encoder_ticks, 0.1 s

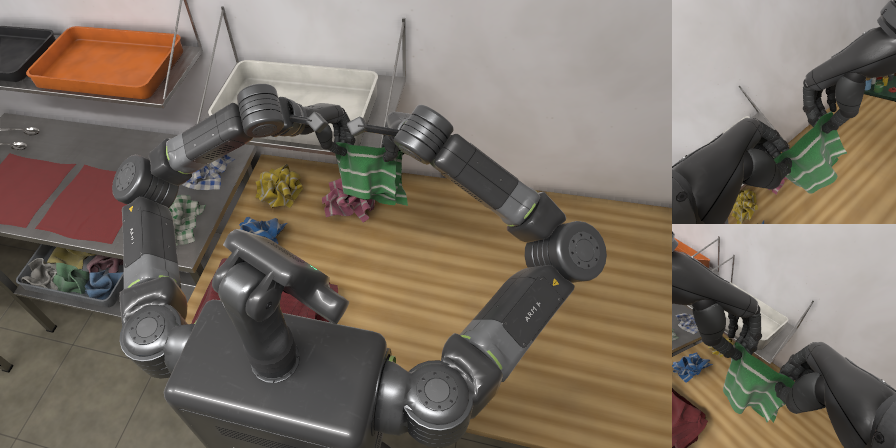R joints 92 32 -54 109 69 -93 63, 464 -54 511, 7 27 -96, 98 18 12, 0, tips 17 45 121, 20 60 125, 4 59 125, -12 63 120, -27 56 110. L joints 95 33 -59 106 74 -85 58, 465 37 510, 3 -28 -96, -94 30 -12, 0, tips 16 -46 121, 21 -60 125, 4 -60 124, -12 -64 120, -28 -58 110. Torso joints 387. Base. Camera -302 -248 1293, 58 25 -78, 27 -96 -10
3090,2410,1436,3287,2830,992,2769,0,17,45,121,20,60,125,4,59,125,-12,63,120,-27,56,110,3125,2418,1381,3257,2892,1078,2704,0,16,-46,121,21,-60,125,4,-60,124,-12,-64,120,-28,-58,110,387,0,0,2048

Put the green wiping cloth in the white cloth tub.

3092,2405,1434,3280,2828,992,2766,1,17,56,117,20,49,121,5,54,123,-12,63,120,-27,56,110,3123,2421,1382,3253,2894,1080,2698,1,18,-55,117,21,-50,122,4,-57,123,-12,-64,120,-28,-58,110,387,5,7,2048
